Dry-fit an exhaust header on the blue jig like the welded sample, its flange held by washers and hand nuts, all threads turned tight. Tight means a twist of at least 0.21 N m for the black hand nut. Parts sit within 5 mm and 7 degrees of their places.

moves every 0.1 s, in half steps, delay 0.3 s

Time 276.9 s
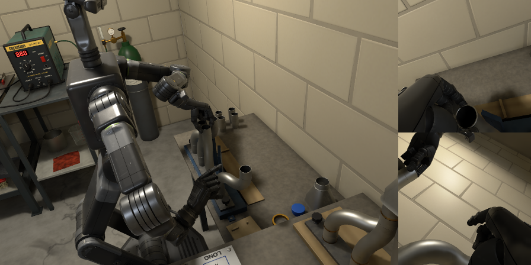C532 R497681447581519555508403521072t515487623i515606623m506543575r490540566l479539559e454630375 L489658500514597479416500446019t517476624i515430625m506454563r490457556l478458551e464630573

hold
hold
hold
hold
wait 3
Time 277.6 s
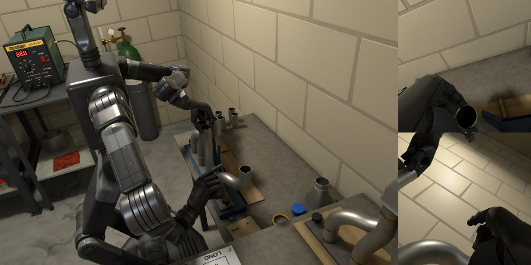C532 R497681447581519555508403521072t515487623i515606623m506543575r490540566l479539559e454630375 L489658500514597479416500446019t516476624i515430625m506454563r490457556l478458551e464630573

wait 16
Lt500475493
hold
hold
R497492498498494503500t500504501i500490502 Lt501483496i502517496e504486501
R492484494495488507500t500509502i500484502 Lt501496499i500504499e508480503
R491478489494482508500t500511501i500483501 Lt501501500i500499500e508478503
R491478489493478510500t500514500i500487500 L499498502t501501500i500499500e508478503
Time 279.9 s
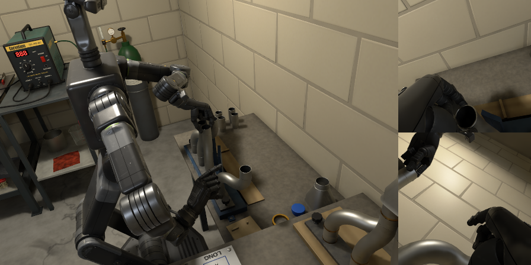C532 R497681447581519555509403521072t515487623i515605624m506543575r490540566l479539559e454630375 L489658500514597478416500446019t514476624i515430625m506454563r490457556l478458551e464630573

R492474487489474512500t500511500i500495500 L498484506t500502500i500499500e509464504
R493470485487470515500t500511500i500495500 L498470511t500502500i500498500e512452508
R495468482485468514500t500504500i500493500m500500499 L496458519t500507500i500493500m500501503r500501502l500501501e510440517
R497468483485468514500t501512500i501483499m500500497r500501498l500501498 L499454533t500504500i500496500m500501505e505432532
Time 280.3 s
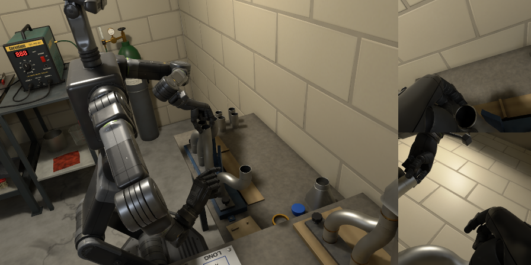C532 R495678445572526564511404527048t515502624i515586625m506543575r490540566l479539559e453619371 L489658500514597478416500446023t515479624i515428625m506454563r490457556l478458551e466624574

R500466483483468515500t500502500i499500500m500500499r500501500l500501500 L507464561499500494500t500507500i500492500m500502507r500502506l501502505e489438563
R502466482482468516500t499502500i499505500m500500501r500500501l500500501 L515482585499502487500t500505500i500495500m500501507r500501504l501501503e469460588
R507466483480470515500t499498500 L521498604501502484500m500500506l501501506e452482603
R509468484481470514500i500503500 L526508610501504484500m500500504r500500502e437492607
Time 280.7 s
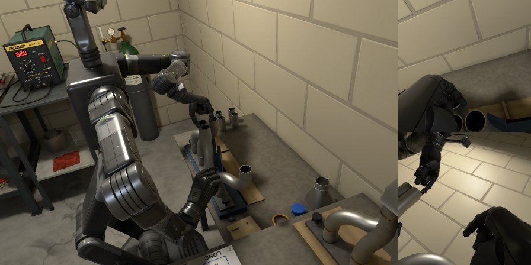C532 R493672442554540574514409539032t516512625i516574625m506544573r490540565l479539558e450604368 L488650505515597478416501446030t515484624i515423625m506456566r490458558l478459552e466612582

R511468483479470513500 L528516611503504485500t500501500r500500502l500501504
R515468486477472513500 L529522610503504488500m500500501r500500502l500500502
R519466486475474512500 L530526608504506491500r500500502
R521468487473474511500 L530530608506506492500r500500502e409502581
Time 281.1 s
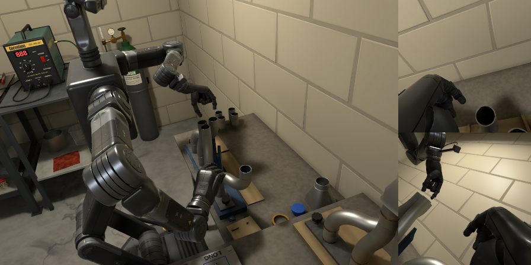C532 R493667438533555577513417554036t515512625i515582625m506544574r490540567l478539560e446593367 L493650525524595478415510448036t515488624i515418625m506456573r490459562l479461558e454610603

R521468490472474510500 L530534605508506496500r500500502e415496568
R522470493470476509500 L532536606507508500500e421492552
R523470494469478506500 L533540605509508504500
R525470495469478506500 L534540603510508507500
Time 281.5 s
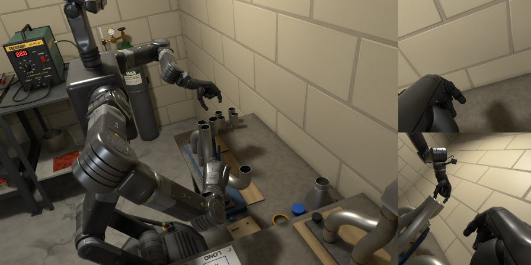C532 R496661435514570570507429570036t515512625i515582625m506544574r490540567l478539560e445587368 L499656546529594481414517452036t515489624i515418625m506456574r490459565l478461559e436610620

R527470499468480505500 L533544600510508510500
R529474500469482503500e512514501 L534544599511508512500
R528474502466482501500 L534548599513510516500
R529474503466482501500 L534550599514510519500e499486502
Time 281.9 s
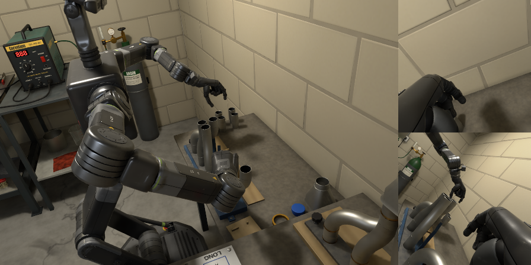C532 R501656433501584555497445584036t515512625i515582625m506544574r490540567l478539560e446585368 L506664566525596485411517458036t515489624i515418625m506456574r490459566l478461559e424609627

R528474505465484498500 L536552597514508522500
R530478506465484498500 L535556594514508522500
R530480506466486496500 L532556587512508518500
R532484507467488495500 L528556582510506514500
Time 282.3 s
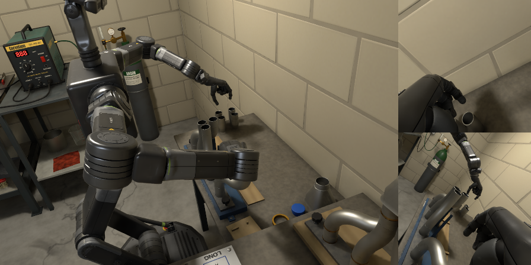C532 R506651432495594534486466593036t515512625i515582625m506544574r490540567l478539560e449591368 L512674586512599492407509465036t515489624i515418625m506456574r490459566l478461559e423607627

R532488507473492494500 L525550570
R533494508479494495500 L519546561
R526508508488496497500 L513538545
R517520507 L509530530e513508492
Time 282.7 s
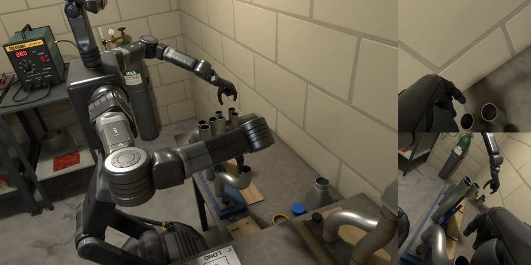C532 R513648432496599511476488596036t515512625i515582625m506544574r490540567l478539560e457608371 L519686603500600499405500470036t515489624i515418625m506456574r490459566l478461559e427609625

R507516505 L504516515e512502493
R500506500 Le504500498
hold
hold
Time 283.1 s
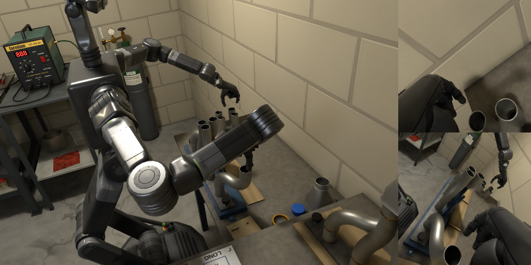C532 R518651433497600504474496597036t515512625i515582625m506544574r490540567l478539560e462616375 L522693612500600500405500470036t515489624i515418625m506456574r490459566l478461559e429611624

hold
hold
R499498502 L497498501
hold
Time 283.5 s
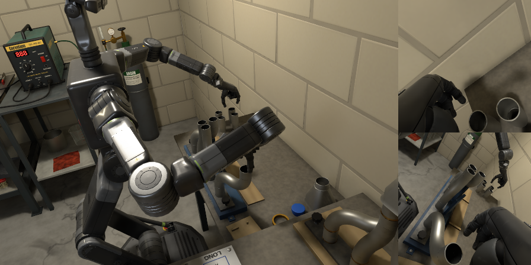C532 R518651433498600504474496597036t515512625i515582625m506544574r490540567l478539560e462616375 L522694612500600500405500470036t515489624i515418625m506456574r490459566l478461559e429612624

L496498499
hold
hold
hold
R497510501
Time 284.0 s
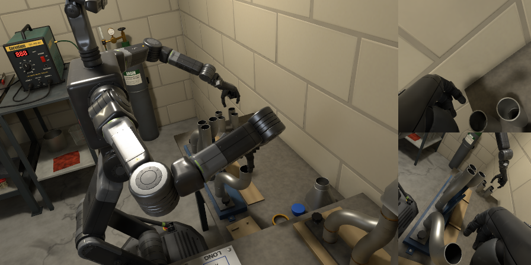C532 R518651433498600504474496597036t515512625i515582625m506544574r490540567l478539560e462616375 L521694612500600500405500470036t515489624i515418625m506456574r490459566l478461559e429612624

R496522502t500503500i500497500
R496530502499502502500t500505500i500495500
R499530502t500505500i500495500
R499528502t500504500i500495500
R499522502t500504500i500495500
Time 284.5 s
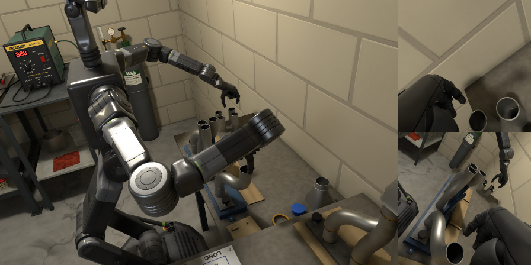C532 R518654433497600504474496597035t515513625i515581625m506544574r490540567l478539560e462617375 L521694612500600500405500470036t515489624i515418625m506456574r490459566l478461559e429612624

Rt500504500i500495500
R497502501t500504500i500495500
Rt500504500i500495500
Rt500505500i500495500
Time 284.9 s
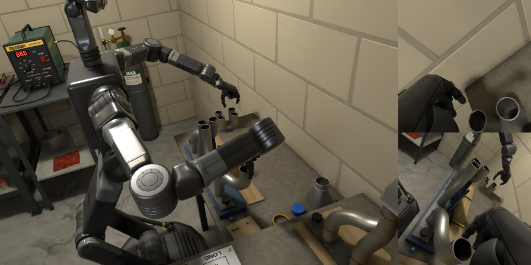C532 R518660433497600504475496597026t515518625i515575625m506544574r490540567l478539560e462618375 L521694612500600500405500470036t515489624i515418625m506456574r490459566l478461559e429612624

Rt500501500i500499500
Rt501507498i501493498m500500499r500500499l501500499
R503498507500496500500t501514497i502486497m500500497r500500497l501500497
R508496513500490500500t501520495i502481495
